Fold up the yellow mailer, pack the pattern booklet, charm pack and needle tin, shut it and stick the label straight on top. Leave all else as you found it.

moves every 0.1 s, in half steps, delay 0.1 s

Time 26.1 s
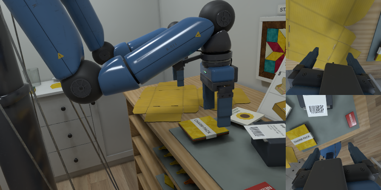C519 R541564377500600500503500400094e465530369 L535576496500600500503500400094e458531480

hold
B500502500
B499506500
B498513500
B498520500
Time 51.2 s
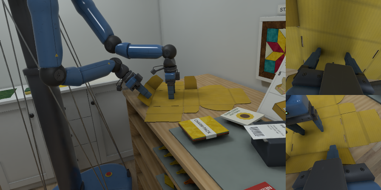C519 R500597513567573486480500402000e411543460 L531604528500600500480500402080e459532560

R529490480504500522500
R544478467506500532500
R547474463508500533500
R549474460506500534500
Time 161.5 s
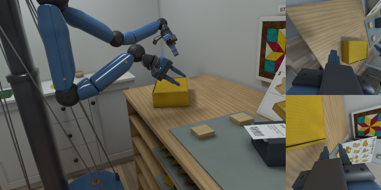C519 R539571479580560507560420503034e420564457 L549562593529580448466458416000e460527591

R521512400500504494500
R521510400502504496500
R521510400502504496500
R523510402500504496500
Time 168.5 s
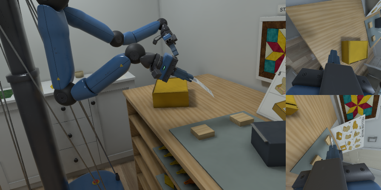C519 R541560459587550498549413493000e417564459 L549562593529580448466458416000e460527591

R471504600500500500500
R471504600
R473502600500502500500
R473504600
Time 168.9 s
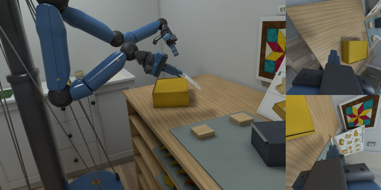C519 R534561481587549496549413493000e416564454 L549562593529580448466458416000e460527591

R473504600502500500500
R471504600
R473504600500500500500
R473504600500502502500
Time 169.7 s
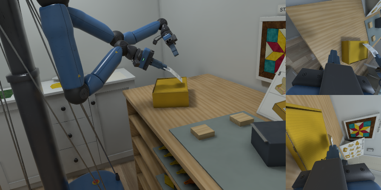C519 R524562517587549495549413492000e428564461 L549562593529580448466458416000e460527591

hold
hold
hold
L495506460498500506500
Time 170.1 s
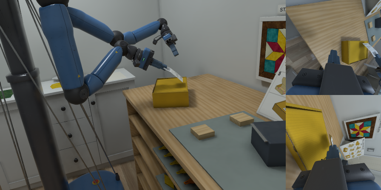C519 R525562516587550496549413492000e428564461 L549562593529580448466458416000e460527591

L492514418497502510500
L491516402497502512500
R498502498 L491514402497502512500
R498518506 L491516404495502512500
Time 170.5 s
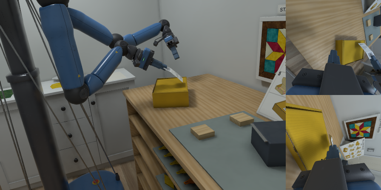C519 R524562516587550496549413492000e428564461 L547565574521581446468453418000e459532582

R497536512500502498500 L491516404495502512500
R489538511 L491514406495500510500
R482534505 L489514407495500510500
R480532503 L489514407495502512500
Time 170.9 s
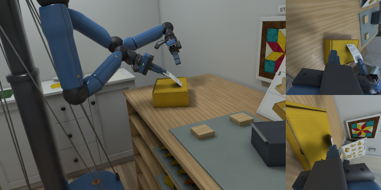C519 R522570519587549495548413491000e427564459 L545569552514581442472447420000e459535573

R482532501 L491514404497502512500
R484532501 L491514404497502512500
R486530503 L492516408495502510500
R490528503 L490522414496500506500
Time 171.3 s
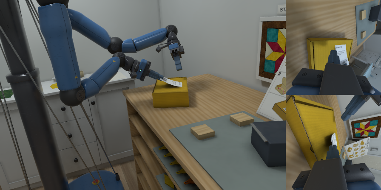C519 R519577519587549495548413491000e425564456 L543572531505580440476443422000e460534564

R494524500 L488528421
R496512500 L487530423
L487528429
L491516457
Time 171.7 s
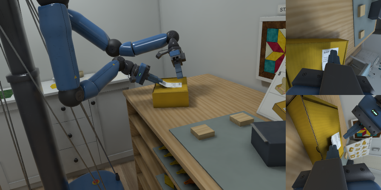C519 R518581519587549495548413491000e424564456 L540579514505580440477442422000e458537556

hold
hold
hold
hold
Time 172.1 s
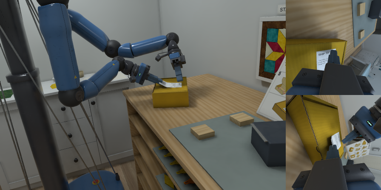C519 R518581519587549495549413491000e424564456 L540579512505580440477442422000e458537555

hold
hold
L500500502
hold
R498498500 L500498502
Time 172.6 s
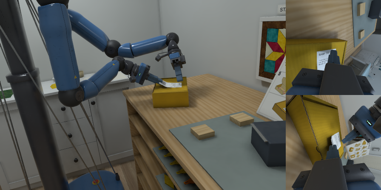C519 R518581519587549495548413491000e424564456 L540579513505580440477442422000e458537555

hold
hold
hold
L498508500
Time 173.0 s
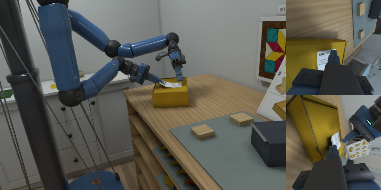C519 R518580519587549495548413491000e424564455 L540579513505580440477442422000e458537555

L498516500
L498518500
L500518500
L500518500
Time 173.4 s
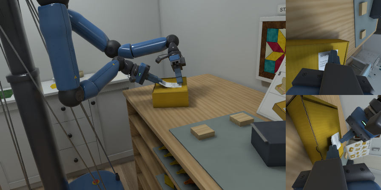C519 R518580519587549495548413491000e424564455 L540583513505580440477442422000e457537555

L500516500
L500516500
R500500500500500500514 L500516500
R500498500
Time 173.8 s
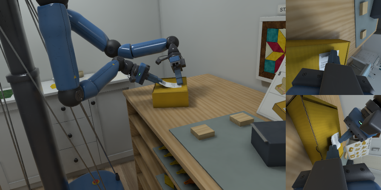C519 R518580519587549495548413492000e424564456 L540584513505579439477442422000e458537556

R500496500
R500494500
R500494502
R488496503
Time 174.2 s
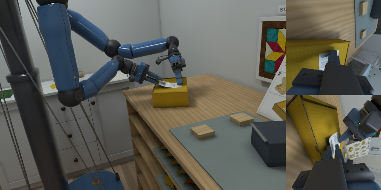C519 R517579519587549495548413492015e424564456 L540584513505579439477442422000e458537556

R470494504
R454484507
R442474508500500502540 L500512500
R436464501500500502540 L500502500
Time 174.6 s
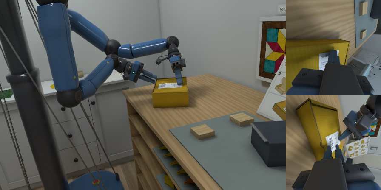C519 R507575521587549495548413492015e424564453 L540583513505579439477441422000e458537556

R435456487500500500540 L500490500
R441450462500500500540 L500478500
R448444440500500500540 L492470501
R451442429500502500536 L460482505
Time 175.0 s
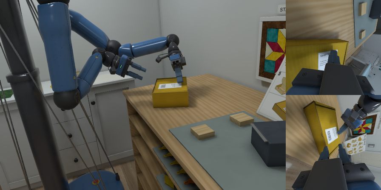C519 R494565513587549496549413492049e422563443 L540580513505580440477442422000e457538556

R457446431 L436500509
R475468458 L452524507
R493490486 L484540503
L500530502
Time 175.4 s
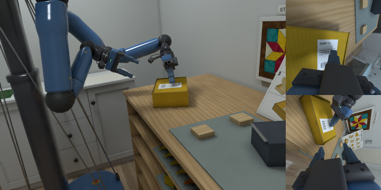C519 R487557504587549495549413491070e421561435 L530584514505580440477442422000e448545556

R502500500 L502508502
L502486502
R502500500 L496466502
L464470505
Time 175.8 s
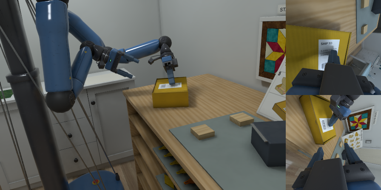C519 R488557504587549495549413491070e422561436 L530580514505580440477442422000e448545557

L435496511
L450524508
L482538501
L498528500
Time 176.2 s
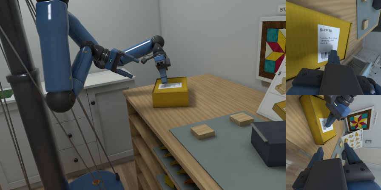C519 R487557504587549494548413491070e422561436 L521583516505580440477442422000e440551557

L502512500
hold
hold
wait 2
R504502500
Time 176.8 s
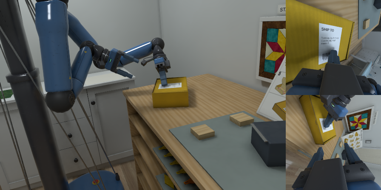C519 R488557504587549494548413491070e422561436 L521584516505579439477442422000e440551558

hold
hold
hold
L502484500
L504460504502500500540
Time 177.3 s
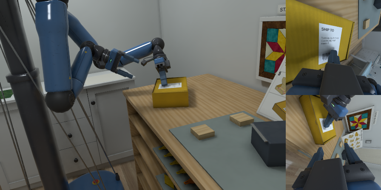C519 R488557504587549494548413491070e421561436 L521584516505579439477442422000e440551558

L515448519500500500540
L527450540500500500540
L538456557500500500540
L545462565500502500540
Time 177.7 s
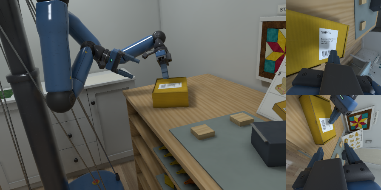C519 R488557504587549495548413491070e421561436 L525573522505580440477442422008e447547560

L549468569500500500540
L549468571500500500540
L549466571500500500527
L547464571
